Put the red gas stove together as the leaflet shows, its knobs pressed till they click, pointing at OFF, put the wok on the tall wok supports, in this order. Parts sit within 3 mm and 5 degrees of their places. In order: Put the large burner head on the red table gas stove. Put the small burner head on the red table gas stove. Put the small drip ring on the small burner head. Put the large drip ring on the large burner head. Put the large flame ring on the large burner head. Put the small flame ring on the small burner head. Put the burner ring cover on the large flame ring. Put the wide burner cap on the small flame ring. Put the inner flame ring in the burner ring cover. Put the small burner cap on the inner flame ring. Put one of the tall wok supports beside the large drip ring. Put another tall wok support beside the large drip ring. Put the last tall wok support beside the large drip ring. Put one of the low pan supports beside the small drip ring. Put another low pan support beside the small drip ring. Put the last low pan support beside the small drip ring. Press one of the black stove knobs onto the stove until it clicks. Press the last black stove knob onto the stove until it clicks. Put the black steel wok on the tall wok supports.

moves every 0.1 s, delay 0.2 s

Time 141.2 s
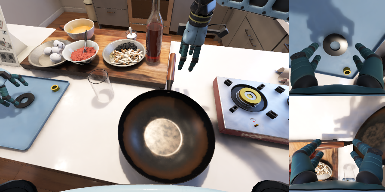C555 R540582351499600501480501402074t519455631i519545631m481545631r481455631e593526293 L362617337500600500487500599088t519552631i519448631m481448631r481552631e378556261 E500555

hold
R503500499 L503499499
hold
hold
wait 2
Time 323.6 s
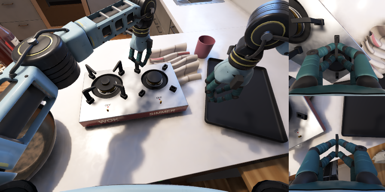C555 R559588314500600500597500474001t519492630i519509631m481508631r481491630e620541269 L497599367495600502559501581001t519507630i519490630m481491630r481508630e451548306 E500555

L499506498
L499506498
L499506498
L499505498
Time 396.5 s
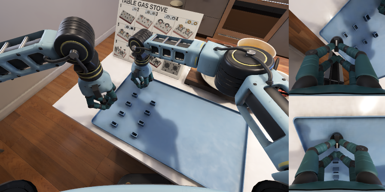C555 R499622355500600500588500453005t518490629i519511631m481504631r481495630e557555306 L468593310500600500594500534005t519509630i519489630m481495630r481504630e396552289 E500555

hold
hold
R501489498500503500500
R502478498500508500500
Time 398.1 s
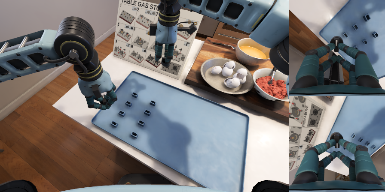C555 R523580354496600504487503401005t518490629i519511631m481504631r481495630e582534300 L468593310500600500594500534005t519510630i519489630m481495630r481504630e396552289 E500555

R570487496501544506500
R568492496500544505500
R561497497498542503500
R552501497497537502500
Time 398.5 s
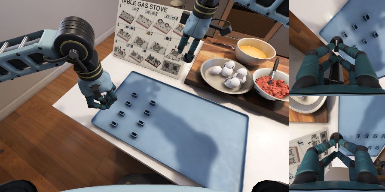C555 R542575353492599509448504415005t518490629i519511631m481504631r481495630e595534294 L468593310500600500594500534005t519510630i519489630m481495630r481504630e396552289 E500555

R538508498495528499500
R524512498494519497500
R512511499495510497500
R505507499497505498500
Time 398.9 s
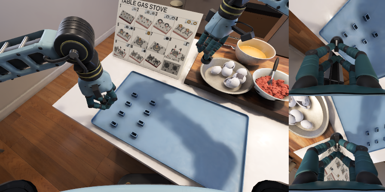C555 R557576353494599509419500441005t518490629i519511631m481504631r481495630e605535287 L468593310500600500594500534005t519510630i519489630m481495630r481504630e396552289 E500555

hold
R500500498
hold
hold
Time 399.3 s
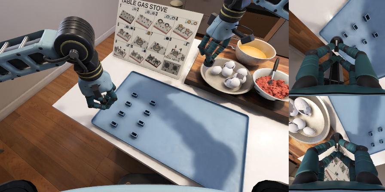C555 R560579353496600505416500446005t518490629i519511631m481504631r481495630e605536287 L468593310500600500594500534005t519510630i519489630m481495630r481504630e396552289 E500555

hold
Ri500457462
R499499499
hold
R499499499
hold
Lt500474485i501544459
hold
R500500499
Rt501526484 B499498499
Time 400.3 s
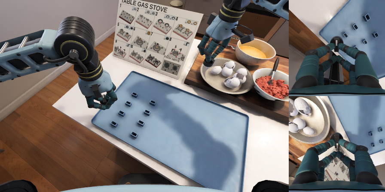C555 R559579353496600505416500446005t518490629i519511631m481504631r481495630e605536287 L468593310500600500594500534005t519510630i519489630m481495630r481504630e396552289 E500555

B498492494
B495483487
B492474480
B488465474
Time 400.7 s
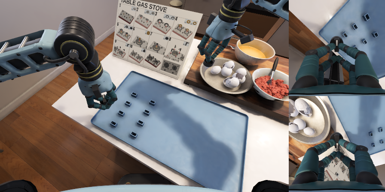C555 R560579353497600505416500446005t519490629i519511631m481504631r481495630e606536287 L469593310500600500594500534005t519510630i519489630m481495630r481504630e397552289 E500555

B485457467
B483450462
B481445458
B479440455
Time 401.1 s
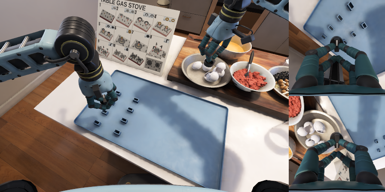C555 R560579352497600505416500446005t519490629i519511631m481504631r481495630e606536286 L469593310500600500594500534005t519510630i519489630m481495630r481504630e397552289 E500555

Ri500456461 Lt500472483i501543460 B478437451
B477434449
B476433449
B476434449
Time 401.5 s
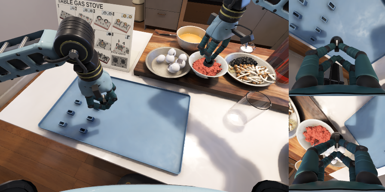C555 R560579352497600505416500446005t519490629i519511631m481504631r481495630e605536287 L468593310500600500594500534005t519510630i519489630m481495630r481504630e397552289 E500555

B477436450
B478438453
B480442456
B482448460
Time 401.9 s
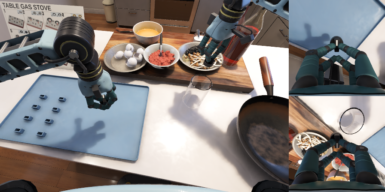C555 R559579353496600505416500446005t519490629i519511631m481504631r481495630e604536287 L468593310500600500594500534005t519510630i519489630m481495630r481504630e395552289 E500555

B485454465
B487461471
B490469476
B493478483
